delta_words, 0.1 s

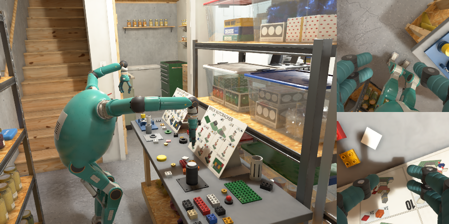R 123 591 1423, 0 100 2, 3 -2 100, 37, tips 0 -27 145, 12 27 146, -12 27 146. L -389 440 2244, 0 100 0, 87 0 -50, 55, tips 0 37 146, 12 -35 146, -12 -35 146. Base. Camera 683, -1 27 96, 100 3 0

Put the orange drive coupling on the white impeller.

R right 5 down 8 near 53 cw 1t500500500i500500500m500500500 L right 0 open 1t500500500i500500500m500500500 B500500500
